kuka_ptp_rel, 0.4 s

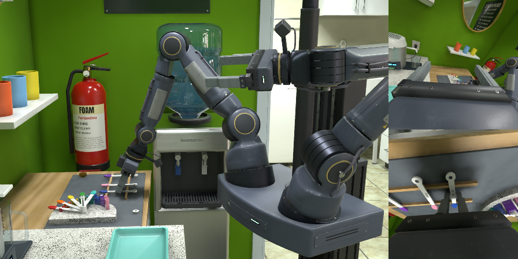R joints 19 31 -23 119 -27 -6 10, 410 -439 32, 40 -17 -90, 38 93 -1, 18. L joints -13 -31 -13 124 60 43 107, 356 160 500, 69 -72 -7, -67 -68 29, 110. Torso joints 501. Base. Camera 834 985 600, -44 -87 -24, -89 45 0

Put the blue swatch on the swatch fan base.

R: PTP_REL {A1 -0.17, A2 -0.80, A3 0.09, A4 0.15, A5 -0.06, A6 0.70, A7 -0.03}
R: GRIP(0.0)
